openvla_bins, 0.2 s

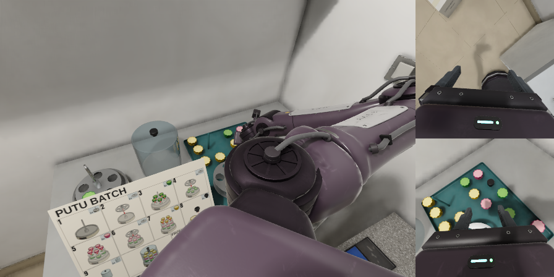R 161 13 824, 11 8 99, 99 12 -12, 60. L -569 557 381, -10 68 73, 40 -64 65, 110. Base. Head -66 45. Camera 748, 0 -71 -70

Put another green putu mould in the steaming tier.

160 141 141 116 125 126 139 128 128 128 128 128 128 255 128 128 128 128 128
